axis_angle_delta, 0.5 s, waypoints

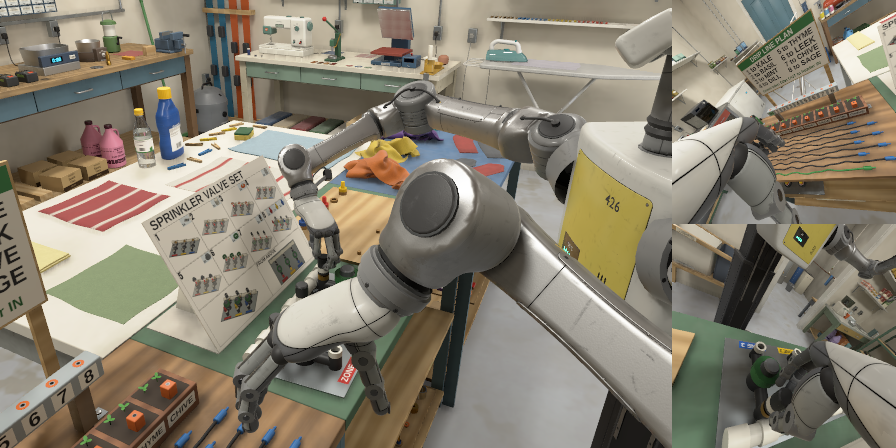R 545 -351 927, 1 1 -100, -49 87 1, 34, tips 14 25 134, 27 75 135, 7 76 135, -11 45 65. L 561 333 1179, 0 0 -100, -100 0 0, 104, tips 9 10 133, 25 -112 135, 7 -113 135, -11 -113 131. Base. Camera 560 717 1567, -4 -89 -46, -100 4 1

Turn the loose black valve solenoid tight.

right position: 0.1 0.1 0.1; rotation: -0.02 0.00 1.00 62.7; gripper: 3.4; thumb: 0.0 0.1 0.0; index: -0.1 0.1 0.0; middle: 0.0 0.0 0.0; ring: 0.0 -0.1 0.6
left position: -0.1 0.1 0.0; rotation: -0.72 -0.69 -0.03 0.1
base: 0.0 0.0 0.0
